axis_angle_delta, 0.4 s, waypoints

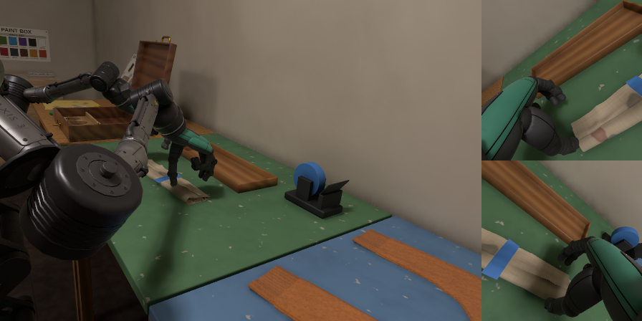R 486 -94 829, 1 6 -100, 100 9 1, 64, tips 15 7 124, 23 86 126, 6 86 125, -10 40 66, -21 39 60. L 482 136 840, 5 -5 -100, -100 -4 -5, 64, tips 15 -7 125, 23 -86 125, 6 -86 125, -10 -40 66, -21 -39 60. Base. Camera 145 -754 1120, 56 77 -31, 82 -57 8

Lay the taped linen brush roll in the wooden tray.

right position: 0.1 -0.7 -3.5; rotation: 0.97 -0.20 -0.12 0.1; gripper: 6.4; thumb: 0.0 0.0 0.0; index: 0.0 0.0 0.0; middle: 0.0 0.0 0.0; ring: 0.0 0.0 0.0; little: 0.0 0.0 0.0
left position: -0.6 -2.2 -3.7; rotation: -0.22 0.60 0.77 2.7; gripper: 6.3; thumb: 0.0 0.0 -0.1; index: 0.0 0.0 0.0; middle: 0.0 0.0 0.0; ring: 0.0 0.0 0.0; little: 0.0 0.0 0.0
